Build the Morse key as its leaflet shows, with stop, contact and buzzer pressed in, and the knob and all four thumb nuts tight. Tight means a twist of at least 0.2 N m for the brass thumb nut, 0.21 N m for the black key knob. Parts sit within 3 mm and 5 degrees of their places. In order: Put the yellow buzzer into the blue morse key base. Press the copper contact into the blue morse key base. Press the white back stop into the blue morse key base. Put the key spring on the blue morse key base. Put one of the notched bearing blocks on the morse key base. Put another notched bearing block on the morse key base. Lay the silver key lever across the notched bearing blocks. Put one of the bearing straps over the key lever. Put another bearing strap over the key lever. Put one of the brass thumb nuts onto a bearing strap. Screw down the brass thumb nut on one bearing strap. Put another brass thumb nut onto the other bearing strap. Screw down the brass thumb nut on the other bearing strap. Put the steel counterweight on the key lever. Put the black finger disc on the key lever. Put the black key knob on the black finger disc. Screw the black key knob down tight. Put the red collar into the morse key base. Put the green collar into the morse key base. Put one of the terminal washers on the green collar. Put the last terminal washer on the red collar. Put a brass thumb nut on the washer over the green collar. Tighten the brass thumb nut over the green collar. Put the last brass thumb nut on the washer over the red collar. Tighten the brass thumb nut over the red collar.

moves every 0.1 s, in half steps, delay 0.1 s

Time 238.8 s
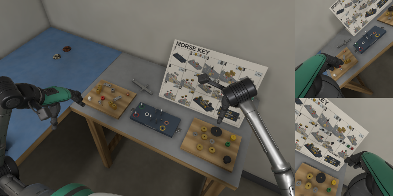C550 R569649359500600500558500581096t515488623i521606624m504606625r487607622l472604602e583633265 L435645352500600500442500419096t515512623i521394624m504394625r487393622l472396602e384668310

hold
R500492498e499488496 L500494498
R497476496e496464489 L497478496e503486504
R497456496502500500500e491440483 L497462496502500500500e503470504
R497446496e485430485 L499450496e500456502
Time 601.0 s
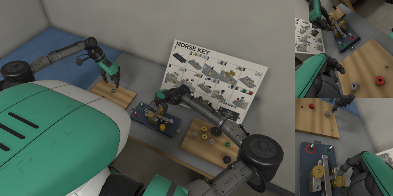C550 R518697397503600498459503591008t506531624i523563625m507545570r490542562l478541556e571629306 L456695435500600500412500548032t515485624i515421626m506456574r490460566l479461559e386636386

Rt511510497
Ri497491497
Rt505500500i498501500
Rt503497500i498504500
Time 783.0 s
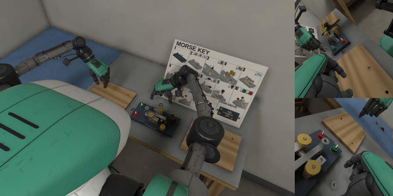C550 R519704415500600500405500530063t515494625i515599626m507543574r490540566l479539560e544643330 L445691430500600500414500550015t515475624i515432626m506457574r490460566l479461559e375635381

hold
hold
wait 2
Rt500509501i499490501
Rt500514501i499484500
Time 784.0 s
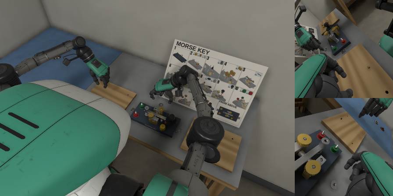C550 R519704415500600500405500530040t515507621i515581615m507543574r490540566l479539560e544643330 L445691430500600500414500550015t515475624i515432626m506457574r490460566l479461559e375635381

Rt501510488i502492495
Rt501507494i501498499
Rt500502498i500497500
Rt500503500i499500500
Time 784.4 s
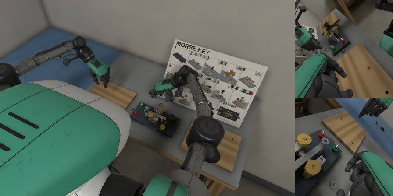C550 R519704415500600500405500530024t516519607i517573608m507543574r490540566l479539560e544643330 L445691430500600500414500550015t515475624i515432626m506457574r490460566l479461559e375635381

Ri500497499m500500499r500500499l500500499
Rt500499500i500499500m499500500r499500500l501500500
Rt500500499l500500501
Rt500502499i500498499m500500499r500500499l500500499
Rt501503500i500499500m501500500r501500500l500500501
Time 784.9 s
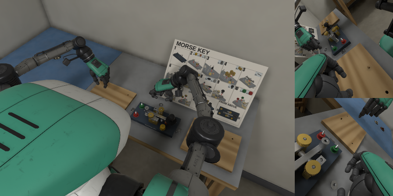C550 R519704415500600500405500530021t516521606i517571607m506543574r490540566l479539560e544643330 L445691430500600500414500550015t515475624i515432626m506457574r490460566l479461559e375635381

Rt500501500i500498500l500500499
Rt501501501i500501501m500500501r500500501l500500501
Rt500501500
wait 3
R501502497
R501506497
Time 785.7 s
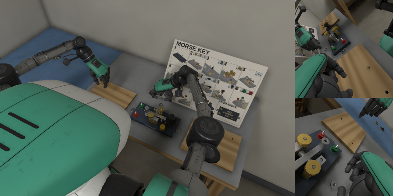C550 R519704415500600500405500530019t517523606i517571608m506543574r490540566l478539560e544643330 L445691430500600500414500550015t515475624i515432626m506457574r490460566l479461559e375635381

R500512500
R498516501
R498518501
R500520500
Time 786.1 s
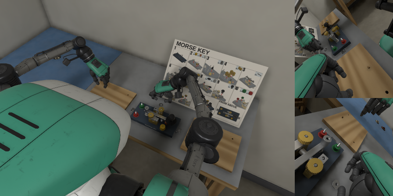C550 R519707415500600500405500530019t517523606i517571608m506543574r490540566l478539560e543645330 L445691430500600500414500550015t515475624i515432626m506457574r490460566l479461559e375635381

R499520498
R501518497e496502502
R502518499
R500516500
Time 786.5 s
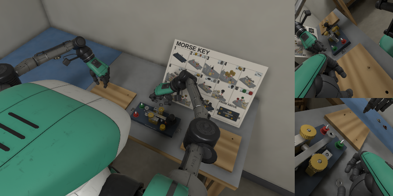C550 R519711415500600500405500530019t517523606i517571608m506543574r490540566l478539560e541646330 L445691430500600500414500550015t515475624i515432626m506457574r490460566l479461559e375635381

R500512500
R502506499
hold
hold
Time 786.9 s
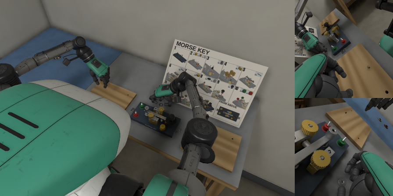C550 R519713415500600500405500530019t517523606i517571608m506543574r490540566l478539560e541647331 L445691430500600500414500550015t515475624i515432626m506457574r490460566l479461559e375635381

hold
hold
R501500502
R502500504
R502502504
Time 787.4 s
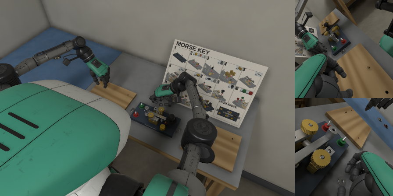C550 R519713416500600500405500530019t517523606i517571608m506543574r490540566l478539560e540647331 L445691430500600500414500550015t515475624i515432626m506457574r490460566l479461559e375635381

R502502504
R501504502
R500504500
R500504500
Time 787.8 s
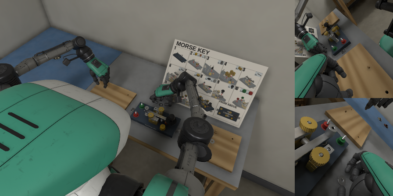C550 R519714416500600500405500530019t517523606i517571608m506543574r490540566l478539560e538647332 L445691430500600500414500550015t515475624i515432626m506457574r490460566l479461559e375635381

hold
R500502500
R500504500
R500504500
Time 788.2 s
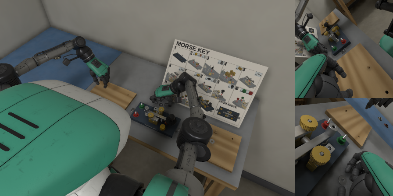C550 R519715416500600500405500530019t517523606i517571608m506543574r490540566l478539560e537648332 L445691430500600500414500550015t515475624i515432626m506457574r490460566l479461559e375635381

R500502500
R500502500
R500504500
hold
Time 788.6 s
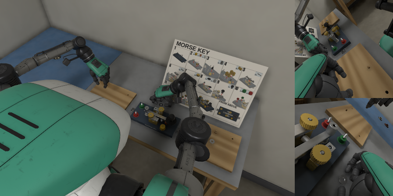C550 R519716416500600500405500530019t517523606i517571607m506543574r490540566l478539560e536648332 L445691430500600500414500550015t515475624i515432626m506457574r490460566l479461559e375635381

R502504499
R500500500
hold
hold
Ri499501500
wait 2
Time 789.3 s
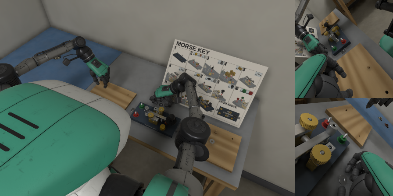C550 R519716416500600500405500530019t517523606i517571607m506543574r490540566l478539560e536648333 L445691430500600500414500550015t515475624i515432626m506457574r490460566l479461559e375635381

Rt500505500i500496500
hold
Rt501504500i501496500
Ri501496500
Rt500501500i500496500
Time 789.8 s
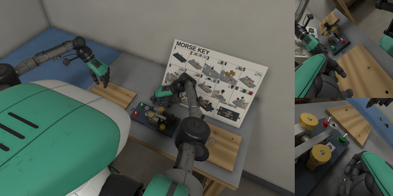C550 R519716416500600500405500530011t518528606i518566607m506543574r490540566l478539560e536648333 L445691430500600500414500550015t515475624i515432626m506457574r490460566l479461559e375635381

Rt500502500i500496501
Rt500503500i500496501
Rt500503500i500495500
R502502499t500503500i501495500
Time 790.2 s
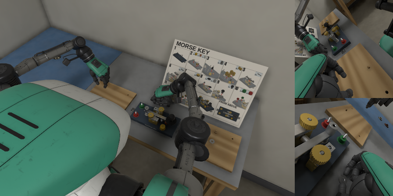C550 R519716416500600500405500530007t517530607i518562608m506543574r490540566l478539560e536648333 L445691430500600500414500550015t515475624i515432626m506457574r490460566l479461559e375635381

Rt500500499i500498499l500500499
Rt501503498i501496498m500500497r500500497l500500497
Rl501500497
Rt500504498i501495498m500500497r500500497
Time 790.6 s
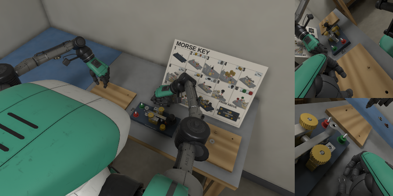C550 R519716416500600500405500530007t518530606i518562608m506543572r490540564l479539558e536648333 L445691430500600500414500550015t515475624i515432626m506457574r490460566l479461559e375635381

Rm500500497r500500497l501501497
Rm500500497r500500497
Rm500500497r500500497l500500498
Rm500500497r500501497l500500498
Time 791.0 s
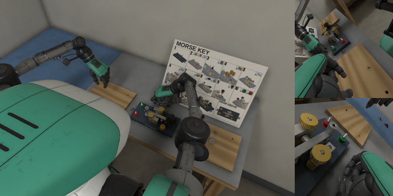C550 R519716416500600500405500530007t518531606i518562608m506544568r490540560l479540555e536648333 L445691430500600500414500550015t515475624i515432626m506457574r490460566l479461559e375635381

hold
Rm500500497l500501498
R499500498
Rm500501498r499501499l500501499
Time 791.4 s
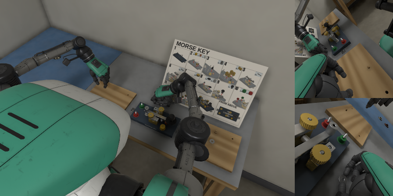C550 R519716416500600500405500530007t518531606i518562608m506544565r490541558l479541552e536648332 L445691430500600500414500550015t515475624i515432626m506457574r490460566l479461559e375635381

R502498499
R502494499
R500492500
R500492500
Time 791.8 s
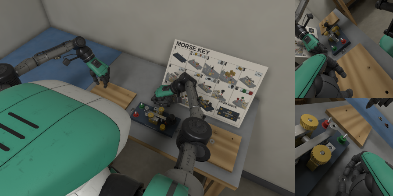C550 R519715416500600500405500530007t518531606i518562608m506545564r490542558l478541552e537648332 L445691430500600500414500550015t515475624i515432626m506457574r490460566l479461559e375635381

R500494500
hold
hold
hold
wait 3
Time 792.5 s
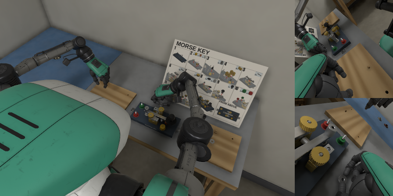C550 R519714416500600500405500530007t518531606i518562608m506545564r490542558l478541552e537647332 L445691430500600500414500550015t515475624i515432626m506457574r490460566l479461559e375635381

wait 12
R500496500
R500494500
R498490501
R498484501
R496478502
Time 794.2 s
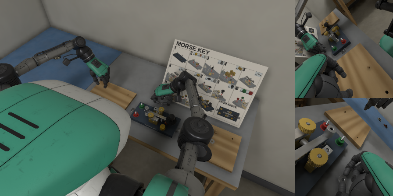C550 R519712416500600500405500530007t518531606i518562608m506545564r490542558l478541552e538647332 L445691430500600500414500550015t515475624i515432626m506457574r490460566l479461559e375635381

R495476503
R488472502
R483470502
R476472501t498503499
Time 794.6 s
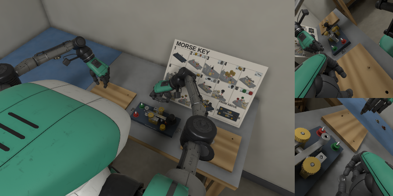C550 R517706417500600500405500530007t518531606i518562608m506545564r490542558l478541552e540644332 L445691430500600500414500550015t515475624i515432626m506457574r490460566l479461559e375635381

R468478499
R464482496
R463484494
R463486494
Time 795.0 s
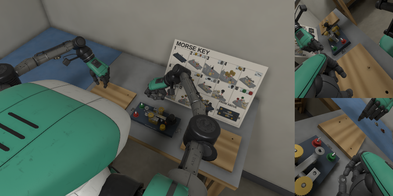C550 R509702416500600500405500530007t517531607i518562608m506545564r490542558l478541552e542643331 L445691430500600500414500550015t515475624i515432626m506457574r490460566l479461559e375635381

R464488496
R463488494e503488501
R462490492
R466494486
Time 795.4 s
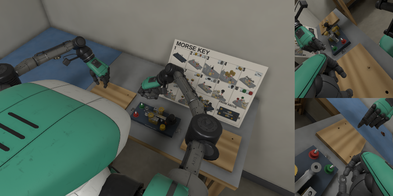C550 R501700415500600500405500530007t517531607i518562608m506545564r490542558l478541552e543641331 L445691430500600500414500550015t515475624i515432626m506457574r490460566l479461559e375635381

R468498483
R475502482
R480506483
R488512490
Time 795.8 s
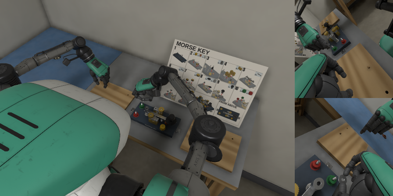C550 R495700412500600500405500530007t517531607i518562608m506545564r490542558l478541552e545641329 L445691430500600500414500550015t515475624i515432626m506457574r490460566l479461559e375635381

R495516496
R497512499
R499506498
hold
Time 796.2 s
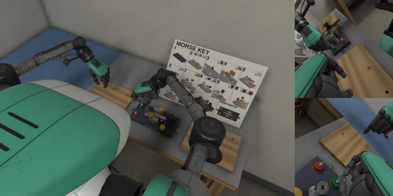C550 R495703411500600500405500530007t517531607i518562608m506545564r490542558l478541552e545643329 L445691430500600500414500550015t515475624i515432626m506457574r490460566l479461559e375635381

hold
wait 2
R502500499t501503498
R501502497
R501504497
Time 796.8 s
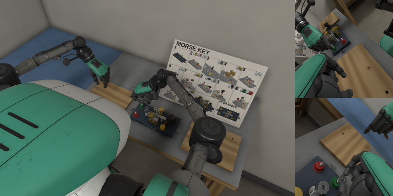C550 R495703411500600500405500530007t517531607i518561608m506545564r490542558l478541552e546643329 L445691430500600500414500550015t515475624i515432626m506457574r490460566l479461559e375635381

R502504499
R500504500
R500504500
R500504500
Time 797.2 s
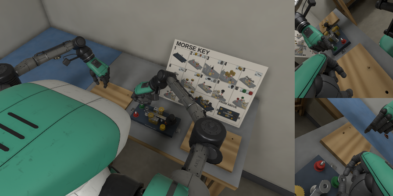C550 R495704411500600500405500530007t518531607i518561608m506545564r490542558l478541552e545643329 L445691430500600500414500550015t515475624i515432626m506457574r490460566l479461559e375635381

R499504498
R497504499
R500504500
R500502500
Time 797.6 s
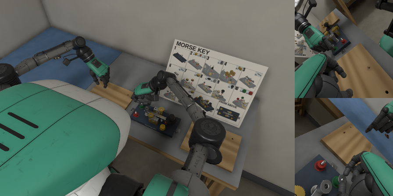C550 R495705411500600500405500530007t518531607i518561608m506545564r490542558l478541552e545644329 L445691430500600500414500550015t515475624i515432626m506457574r490460566l479461559e375635381

R499502498
R499502498
R500504500
R500504500
